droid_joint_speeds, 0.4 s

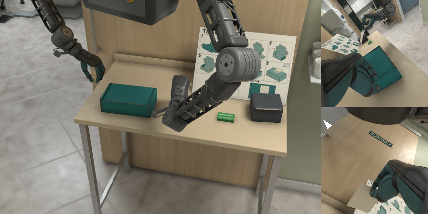R joints -46 47 -54 98 35 83 -33, 75 -160 981, 82 39 -42, 40 13 91, 0, tips 15 41 123, 17 52 124, 7 45 63, -10 43 56. L joints -14 82 -92 128 92 26 -86, -22 212 919, 3 -10 -99, -37 92 -11, 10, tips 15 -34 124, 21 -59 125, 4 -60 126, -13 -60 121. Torso joints 557. Base. Camera -1040 -827 1807, 67 46 -59, 56 -83 -1

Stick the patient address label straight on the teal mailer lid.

[0.07, -0.65, -0.25, -0.28, -0.20, -0.13, -0.30, 1.00, 0.000, 0.000, 0.000, 0.000, 0.000, 0.000, 0.000, 0.000, 0.000, 0.000, 0.000, 0.000, 0.00, 0.00, 0.00, 0.00, 0.00, 0.00, 0.00, 0.89, 0.000, 0.000, 0.000, 0.000, 0.000, 0.000, 0.000, 0.000, 0.000, 0.000, 0.000, 0.000, -0.001, 0.000, 0.000, 0.000]
